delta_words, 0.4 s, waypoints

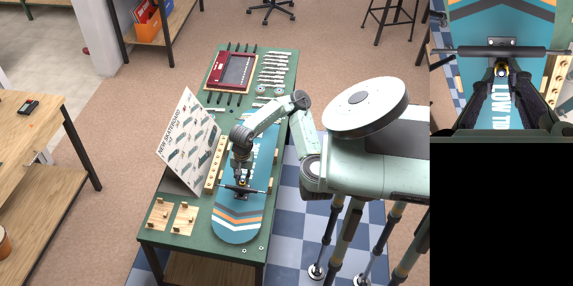R 29 1216 952, 0 100 0, -97 0 24, 23. Base. Camera 1346, -5 72 69, 100 7 0

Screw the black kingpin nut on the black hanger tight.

R right 0 cw 22 close 11 B500500500
